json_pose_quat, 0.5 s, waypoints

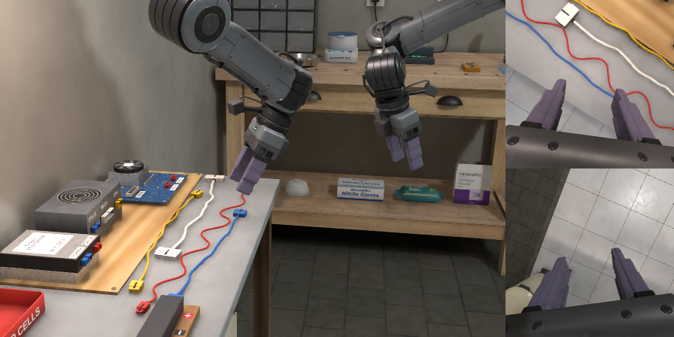R 302 -147 113, 4 -34 -94, -99 -11 0, 55. L 275 237 111, 4 47 -88, 100 -8 0, 60. Base. Camera -907 586 562, 90 -28 -33, -30 -95 0
{"right": {"position": [0.302, -0.147, 0.113], "rotation": [0.115, 0.733, -0.658, 0.128], "gripper": 0.055}, "left": {"position": [0.275, 0.237, 0.111], "rotation": [0.164, -0.713, -0.659, -0.178], "gripper": 0.060}, "base": [0.000, 0.000, 0.000]}

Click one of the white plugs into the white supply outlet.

{"right": {"position": [0.303, -0.147, 0.113]}, "left": {"rotation": [0.164, -0.712, -0.659, -0.179]}, "base": [0.097, -0.030, 0.314]}
